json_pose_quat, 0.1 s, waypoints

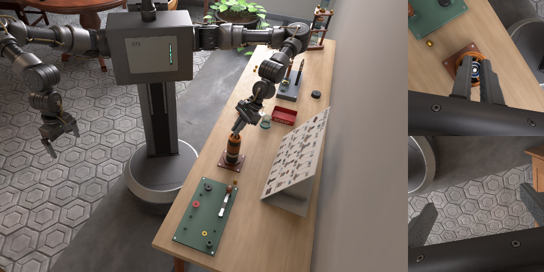R 457 -358 962, 0 0 -100, 83 -56 0, 110. L 434 316 926, 13 -49 -86, -97 -25 -1, 12. Base. Camera 1275 6 1764, -70 14 -70, 17 98 3
{"right": {"position": [0.457, -0.358, 0.962], "rotation": [0.001, 0.883, 0.469, 0.002], "gripper": 0.110}, "left": {"position": [0.434, 0.316, 0.926], "rotation": [0.158, 0.761, -0.593, 0.211], "gripper": 0.012}, "base": [0.000, 0.000, 0.000]}

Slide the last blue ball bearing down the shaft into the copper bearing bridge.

{"right": {"position": [0.458, -0.357, 0.962], "rotation": [0.001, 0.886, 0.463, 0.002]}, "left": {"position": [0.434, 0.316, 0.906], "rotation": [0.156, 0.765, -0.590, 0.206]}, "base": [0.000, 0.000, -0.001]}
